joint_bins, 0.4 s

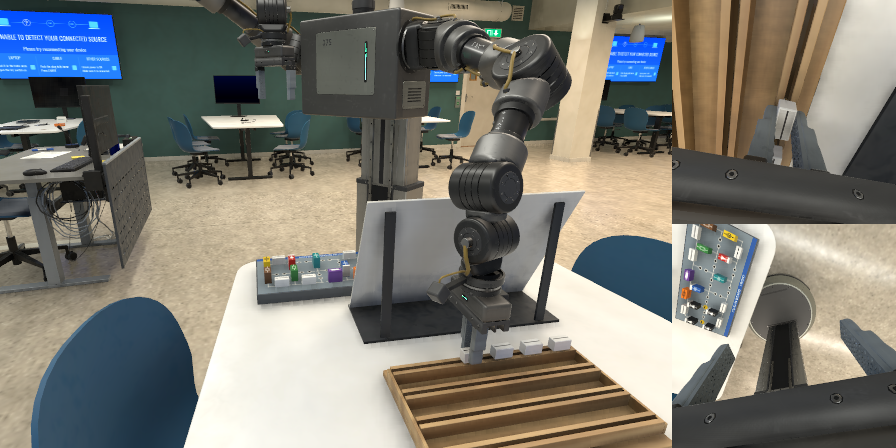R joints 119 15 -80 143 -76 31 -135, 301 -100 455, 0 0 -100, 0 -100 0, 110. L joints 75 55 -124 64 -44 10 -110, 471 577 50, 0 0 -100, -60 -80 0, 16. Torso joints 830. Base. Camera 1064 794 479, -71 -63 -32, -66 75 0

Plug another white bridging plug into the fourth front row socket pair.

128 128 128 129 128 128 129 255 143 134 129 141 115 124 129 0 128 128 128 128
